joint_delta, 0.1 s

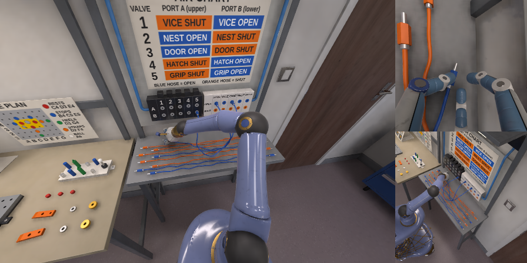R joints -154 -48 -123 100 -77 17 97, 661 219 30, 56 41 -72, 80 -47 36, 22, tips 0 -19 147, 16 10 146, -17 10 146. Torso joints 424. Base. Head -10 41. Camera 23 136 617, 74 -13 -66, -18 -98 0

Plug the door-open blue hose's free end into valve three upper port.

R508499506505497500498500i500500500m500500500 B500500500
